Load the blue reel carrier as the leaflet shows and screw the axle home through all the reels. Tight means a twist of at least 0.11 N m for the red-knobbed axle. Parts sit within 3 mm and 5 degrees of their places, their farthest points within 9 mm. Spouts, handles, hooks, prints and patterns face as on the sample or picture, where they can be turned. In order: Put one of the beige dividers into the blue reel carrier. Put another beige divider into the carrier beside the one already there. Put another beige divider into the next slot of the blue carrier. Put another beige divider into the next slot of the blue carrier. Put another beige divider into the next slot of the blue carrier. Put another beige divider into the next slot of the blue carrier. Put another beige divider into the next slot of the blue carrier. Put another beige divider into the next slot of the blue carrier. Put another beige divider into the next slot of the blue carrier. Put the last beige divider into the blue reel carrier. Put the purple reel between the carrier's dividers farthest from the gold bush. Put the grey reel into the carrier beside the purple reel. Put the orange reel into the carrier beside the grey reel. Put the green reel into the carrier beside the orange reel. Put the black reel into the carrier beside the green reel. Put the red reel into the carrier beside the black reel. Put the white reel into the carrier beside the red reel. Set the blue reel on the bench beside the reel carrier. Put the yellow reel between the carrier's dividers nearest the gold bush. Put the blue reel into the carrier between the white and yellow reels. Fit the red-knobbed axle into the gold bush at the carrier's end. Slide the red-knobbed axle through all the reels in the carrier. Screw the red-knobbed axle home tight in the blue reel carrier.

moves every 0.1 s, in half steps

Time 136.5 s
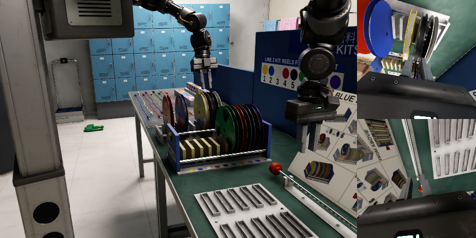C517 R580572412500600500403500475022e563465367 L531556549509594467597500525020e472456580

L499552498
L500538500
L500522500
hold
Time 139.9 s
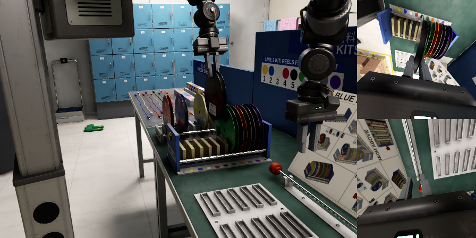C517 R580572412500600500403500475022e563465367 L531537487508594467597500525014e491444557

L512584453
L509570461
L506540479
hold
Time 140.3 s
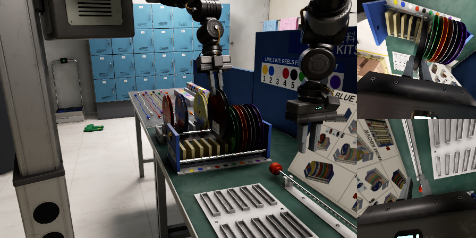C517 R580572412500600500403500475022e563465367 L533549480508594467597500525014e496456549

hold
hold
hold
L500504497
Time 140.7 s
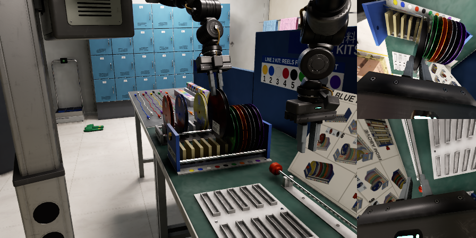C517 R580572412500600500403500475022e563465367 L533549480509594467597500525014e496456549

L502512496
L500530497
L499544498
L497556500e501536492
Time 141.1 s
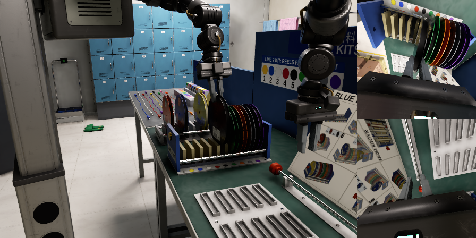C517 R580572412500600500403500475022e563465367 L533556480508594467597500525014e496460548

L498558501e502536487
L498548501
L500534500
L500516500
